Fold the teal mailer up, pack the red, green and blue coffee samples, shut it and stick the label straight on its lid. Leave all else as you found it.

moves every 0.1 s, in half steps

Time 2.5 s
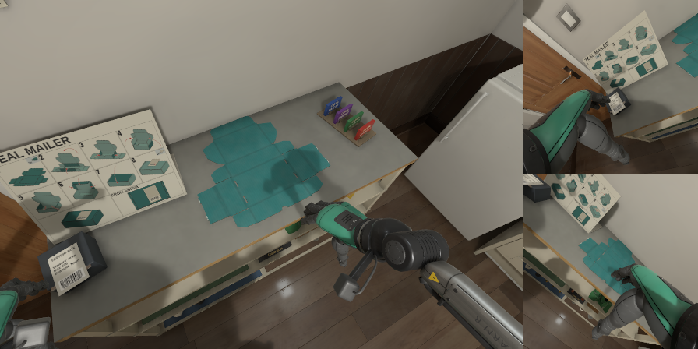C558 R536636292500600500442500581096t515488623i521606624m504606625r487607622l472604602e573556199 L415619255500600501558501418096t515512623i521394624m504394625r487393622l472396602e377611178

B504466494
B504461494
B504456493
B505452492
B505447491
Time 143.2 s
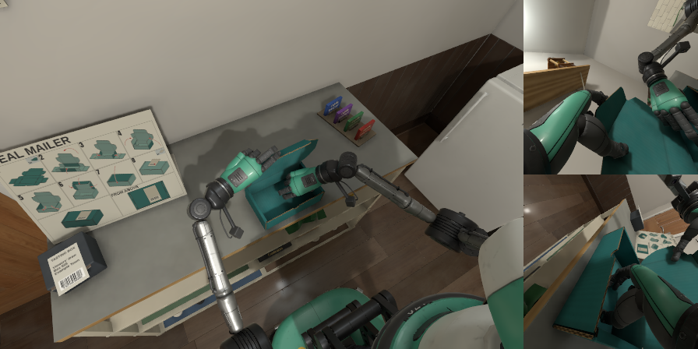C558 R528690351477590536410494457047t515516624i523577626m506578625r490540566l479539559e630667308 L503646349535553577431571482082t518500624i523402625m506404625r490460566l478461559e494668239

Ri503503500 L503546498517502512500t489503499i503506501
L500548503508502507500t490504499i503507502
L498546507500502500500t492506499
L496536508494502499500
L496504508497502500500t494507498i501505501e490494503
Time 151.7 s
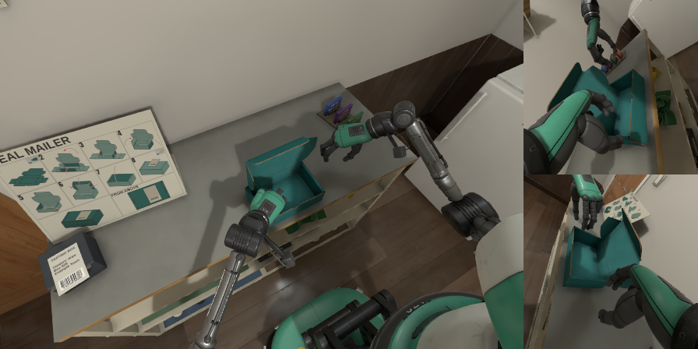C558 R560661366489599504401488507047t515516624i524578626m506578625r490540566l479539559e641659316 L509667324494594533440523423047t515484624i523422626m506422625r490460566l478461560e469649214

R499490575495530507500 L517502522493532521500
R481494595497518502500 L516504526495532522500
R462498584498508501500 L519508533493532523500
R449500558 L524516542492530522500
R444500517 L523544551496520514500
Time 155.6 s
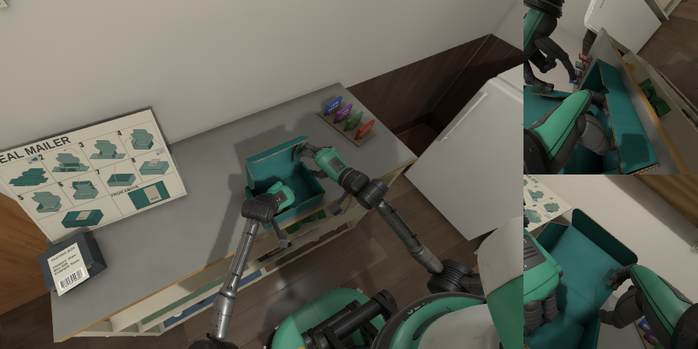C558 R536664361460576552455435561047t515516624i525578625m506578625r490540566l479539559e627681275 L516690340485593532417505445047t515485624i524423625m506422625r490460566l478461560e477656234

R463508509512528506500i500503501e442500462
R472506507508520504500e456498474
R485504507504510502500
Ri500502500
R508500501498490497500e535502531
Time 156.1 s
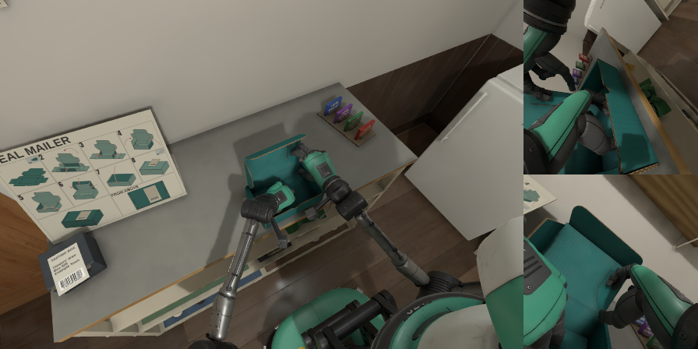C558 R531665362466571562467429562047t515516624i525578626m506578625r490540566l479539559e618681269 L516689340485593532417505445047t515484624i524423626m506422625r490460566l478461560e477656234

R519498498492480493500i499502500e572498565
R532496498488470492500e596490585
R536494500485466491500i499501500
R537494501486462488500
R535494505484462487500i500499500 L500516497i503493500
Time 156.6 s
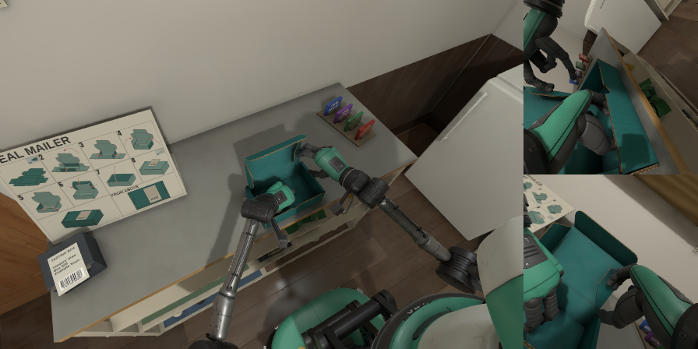C558 R538664361458578547448437557048t515516624i523579625m506578625r490540566l479539559e638677287 L516689340485593532417505445047t515484624i524423626m506422625r490460566l478461560e477656234

R537496508486462486500 L503488500495502504500
R540496509486462486500 L507452499
R546494507489462486500 L507412489497502502500i501498500
R552492502489464486500 L502396470498500501500i498504500
R557492491488478482500i500499500 L487410452500494497500i497506500
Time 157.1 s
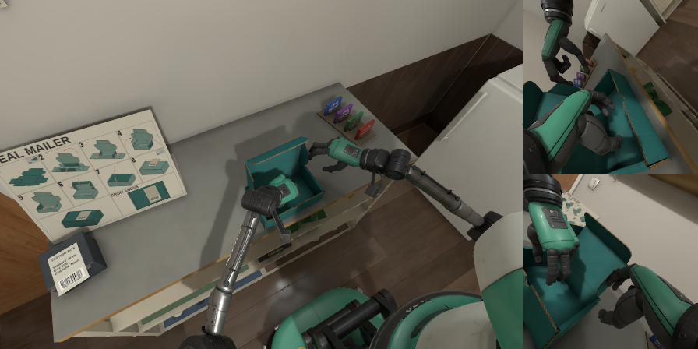C558 R548663361457587525424450542047t515516624i524578626m506578625r490540566l479539559e659662305 L517676337484594530416503446050t514484624i526418626m506422625r490460566l478461560e474651236

R553496483487496477500 L478436443502484493500
R545498479484512474500 L473466450503474488500
R540500489484522474500 L476486463503468482500
R545500521483528475500 L477496475504466479500
R554502554485530478500 L478498479503464482500
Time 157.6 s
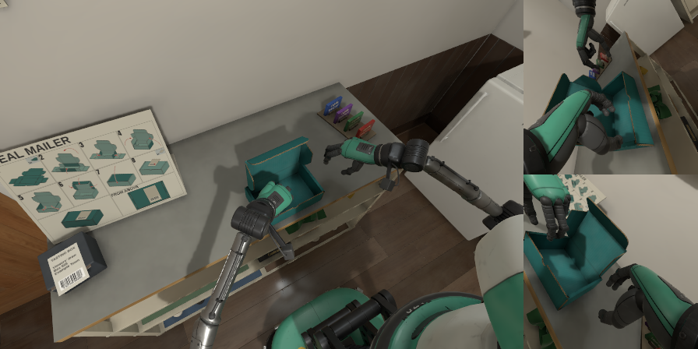C558 R561663359477596516421472555047t515516624i523577626m506578625r490540566l479539559e664655309 L511667326488595530431514429047t514484624i524422626m506422625r490460566l478461560e469649222

R556500583486528483500 L477496480503464482500
R557500597489524486500 L473496478502464480500
R555500604491522489500 L459494474499466480500
R555502604493520491500 L443492471497468480500
R557502603494518492500 L418486478489480480500
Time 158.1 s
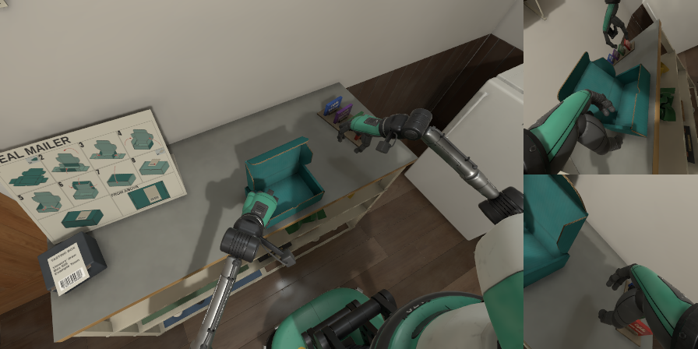C558 R575664383492599509432488572047t515516624i523577626m506578625r490540566l479539559e661650316 L502665320496596529458524412047t514484624i523422626m506422625r490460566l478461560e468647208

R558500602493514495500 L398480492483492483500
R564502600498512497500 L400478503482498487500
R568506594499508498500 L419482508484500490500
R576518585500506497500 L455490505489502493500
R579528573
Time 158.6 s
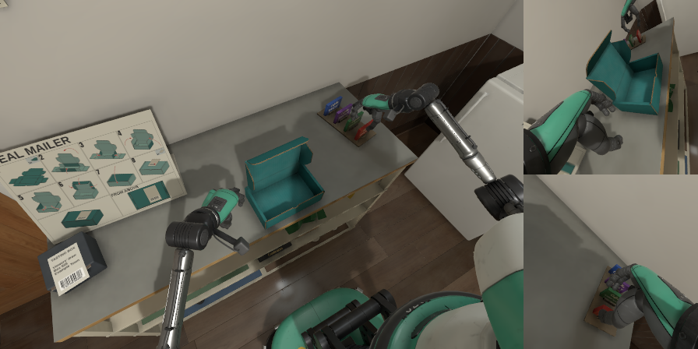C558 R591666407495600505438493578047t515516624i523577626m506578625r490540566l479539559e657645322 L482661319507598516464517408047t514484624i523422626m506422625r490460566l478461560e464641209

R571536556 L500500500500500500500
R555534540
R530524522 L500500500
R512510508
hold
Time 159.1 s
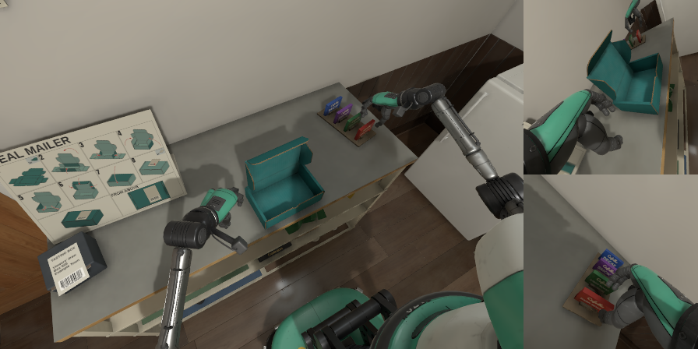C558 R603673416496600506439493579047t515516624i523577626m506578625r490540566l479539559e657644322 L482661319507598516464517408047t514484624i523422626m506422625r490460566l478461560e464641209

hold
hold
hold
L502498499
R500498497 L500498497
hold
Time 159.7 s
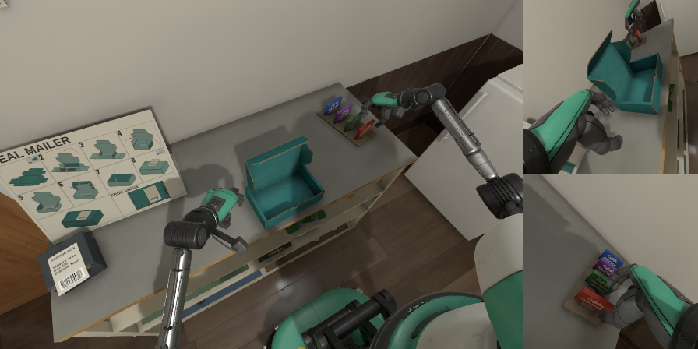C558 R603672416496600506439493579047t515516624i523577626m506578625r490540566l479539559e657644322 L482661319507598516464517408047t514484624i523422626m506422625r490460566l478461560e464641209

hold
hold
R499510498t500503500i500497500m500498500
R498520497t500505500i500495500m500495500
R496526498t500505500i500495500
R496526498t500505500i500495500m500495500
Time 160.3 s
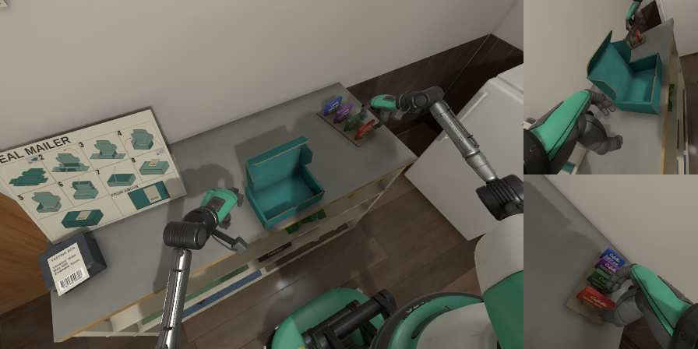C558 R602675416496600506439493579039t515520624i523573626m506574625r490540566l479539559e657645321 L482661319507598516464517408047t514484624i523422626m506422625r490460566l478461560e464641209

R496526498t500504500i500495500m500495500
R498524497500502500500t500504500i500495500
R499514498t500504500i500494500m500495500
Rt500504500i500494500m500496500
R500500500t500505500i500494500m500495500
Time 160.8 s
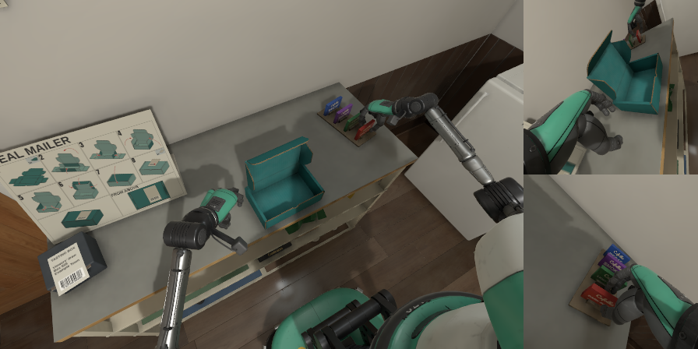C558 R602680415496600506440493579025t515526625i524565626m506567625r490540566l479539559e657647320 L482661319507598516464517408047t514484624i523422626m506422625r490460566l478461560e464641209

Rt500505500i500494500m500495500
Rt500505500i500494500m500495500
Rt500505500i500494500m500495500
Rt500505500i500494500m500495500
Rt500505500i500494500m500495500
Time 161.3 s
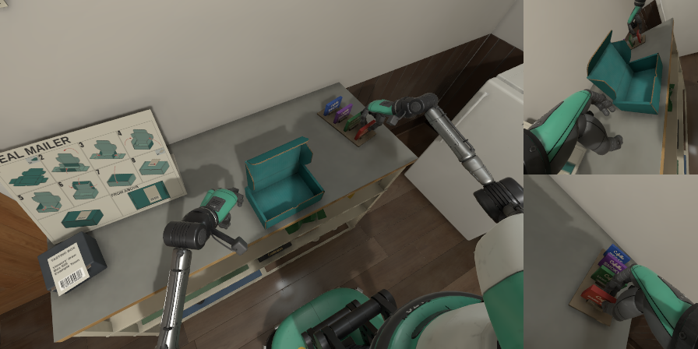C558 R602680415496600506439493579011t515532625i524557626m506560625r490540566l479539559e657647320 L482661319507598516464517408047t514484624i523422626m506422625r490460566l478461560e464641209

Rt500500499i500499499m500495500
R500494500t500500499m500495500
R500470500t500505499i499495499m500499500
R498438497t500511498i499493499m500499499r500501498l500500499
R485416481502506503500t501515496i499491498m500497497r500500497l500500497
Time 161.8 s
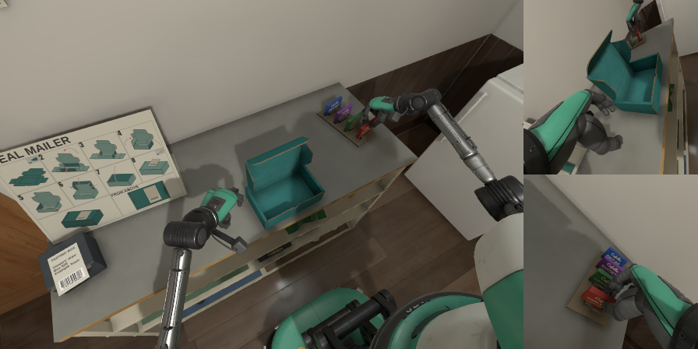C558 R601675415496600506440493579009t515532625i524555627m507557626r490540566l479539559e657645321 L482661319507598516464517408047t514484624i523422626m506422625r490460566l478461560e464641209

R467416462505514503500t502515496i498491497m499495497r500500497l501500497
R447438437507520505500m499494497r500500497
R432460421509522505500r500500497l501501498
R425482406509514505500r500500497l500500498
R428492401511506507500
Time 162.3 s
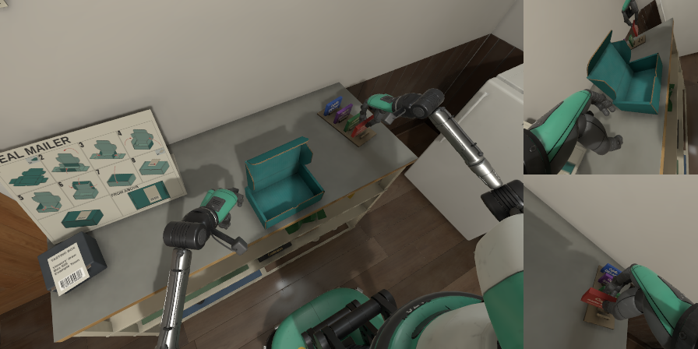C558 R588661400493599514452485586007t514534625i524555627m506557625r490540561l479540555e661647318 L482661319507598516464517408047t514484624i523422626m506422625r490460566l478461560e464641209

R436498395508500507500r500500497l500500498
R439498392508500507500
R441500391509498505500
R439500392509498505500t503513496i498491496r500501498l500501498
R439500395509500505500
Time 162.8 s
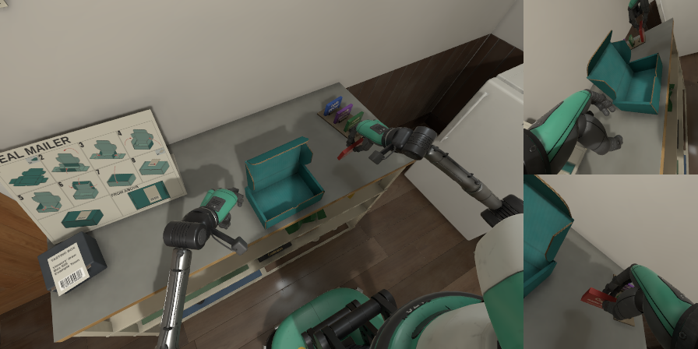C558 R573660373488597523454474585007t514534625i524554626m506557625r490540558l479540553e663654311 L482661319507598516464517408047t514484624i523422626m506422625r490460566l478461560e464641209

R433502400509500505500
R422502409511500507500t504514496r500501499l500501499e451534496
R412502419509498505500
R402502432509498505500
R395504443509500505500r499501499
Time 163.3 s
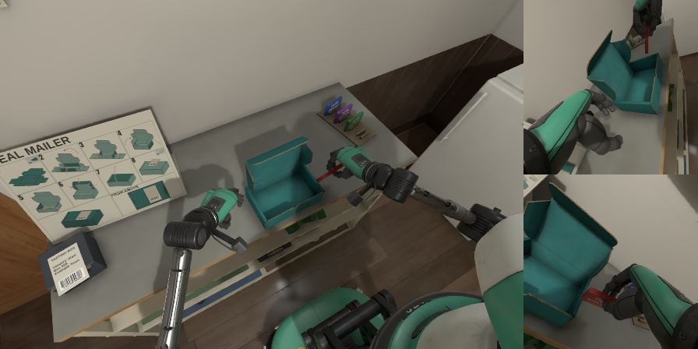C558 R553660351483593531455464582007t515533625i525554626m506557625r490541557l478541551e649663309 L482661319507598516464517408047t514484624i523422626m506422625r490460566l478461560e464641209

R390506449509500505500
R393506455509500505500
R406506465509498505500e418508497
R423504477507498505500e438500499
R456502489
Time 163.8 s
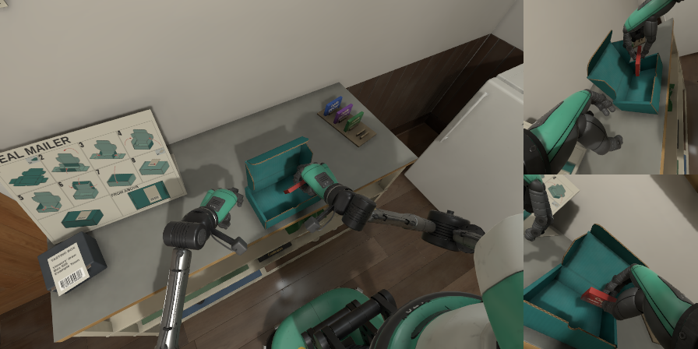C558 R528661341479590538457456579007t515533625i525554626m506557625r490542556l478541551e626668308 L482661319507598516464517408047t514484624i523422626m506422625r490460566l478461560e464641209

R483502495501500502500
hold
R503500500
hold
Ri497490497r500501500
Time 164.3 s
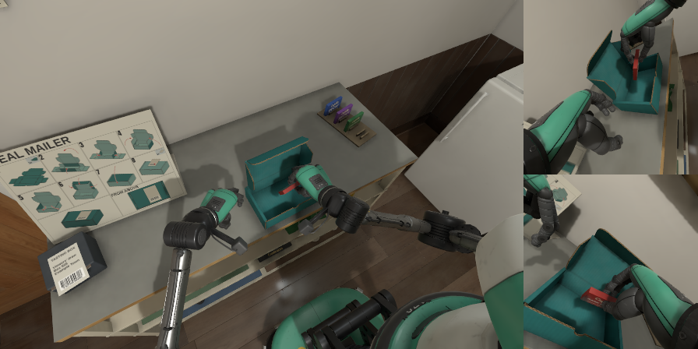C558 R526661340479590539457456579007t515533625i525554626m506557625r490542556l478541551e624668308 L482661319507598516464517408047t514484624i523422626m506422625r490460566l478461560e464641209

R497504502501500502500
R484524515509500505500
R471548531519500511500
R469566538528500516500
R474572531531500516500
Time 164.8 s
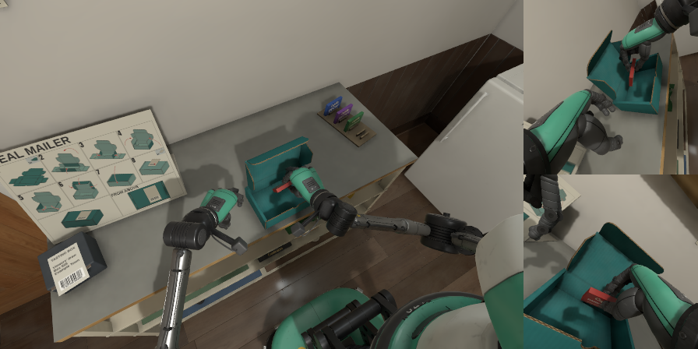C558 R521669346474583549460445573007t515533625i524554627m506557625r490543556l478541551e626669306 L482661319507598516464517408047t514484624i523422626m506422625r490460566l478461560e464641209

R485568520530498515500e522510485
R492560512524498514500e517508489
R498548507516498510500
R498536501511500507500
R500518500
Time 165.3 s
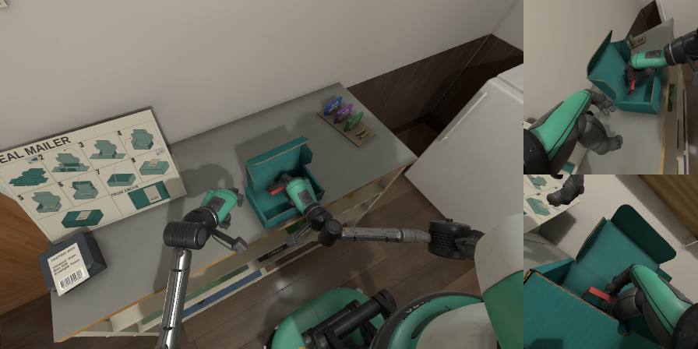C558 R518682350465570563467428561007t515533625i524554627m506556625r490543556l478541551e630671303 L482661319507598516464517408047t514484624i523422626m506422625r490460566l478461560e464641209

hold
Rt503514496i498489496m500497499
hold
hold
R502504499493500495500t501507498i498495498m500499499
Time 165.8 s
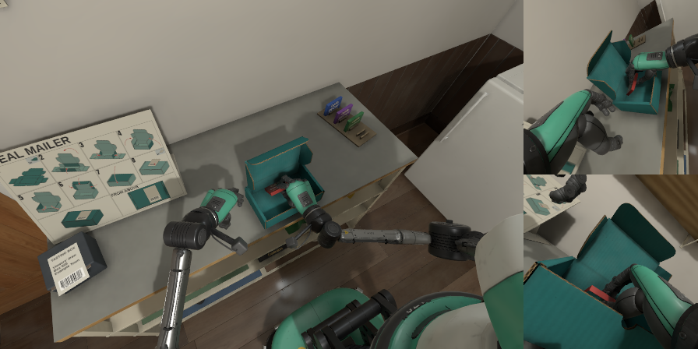C558 R519683350465569563467428561007t516533625i525554626m506555625r490543556l478541551e630671302 L482661319507598516464517408047t514484624i523422626m506422625r490460566l478461560e464641209

R502506496485500491500t499500500i499500500m500500499
R504504492480500488500t500499500i499501500m500501500
R506498488476500486500t500499500i500502500m500502501
R509492485474500487500t500499500i500502500m500503501
R509480483473500486500t500499499i500502499m500504500
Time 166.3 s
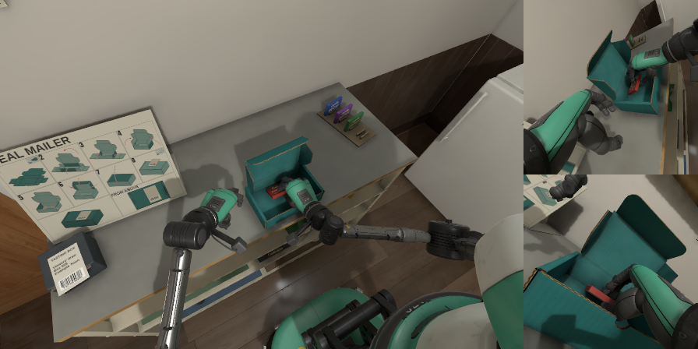C558 R520684347472582550461443572013t516529626i524557627m506557625r490543556l478541551e629671303 L482661319507598516464517408047t514484624i523422626m506422625r490460566l478461560e464641209

R514450479473500486500t499494499i501511499m500509500r500499502l500500502e484488518
R523416474476500486500t499489499i499516499m500513500r500498506l500499503e482484525
R549410478481496489500t499486499i499517499m500517500r500499505l501498506
R576424486485494491500t500491499i499512499r500499503
R600452507488498492500t500496500i500506500m500507500r500500502l500500503
